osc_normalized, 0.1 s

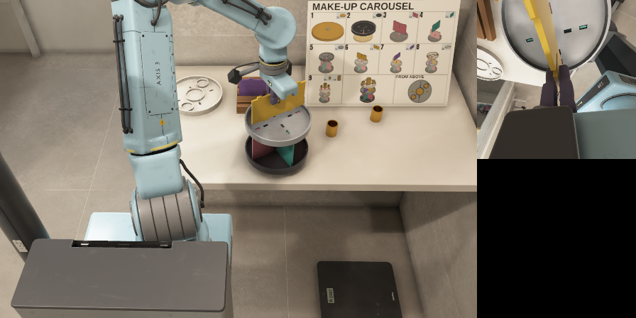R 434 -200 216, 0 0 -100, -86 -50 0, 4. Camera -460 -169 996, 66 4 -75, 3 -100 -3

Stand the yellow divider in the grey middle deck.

[-0.001, 0.000, -0.037, 0.000, 0.000, 0.000, 1.00]
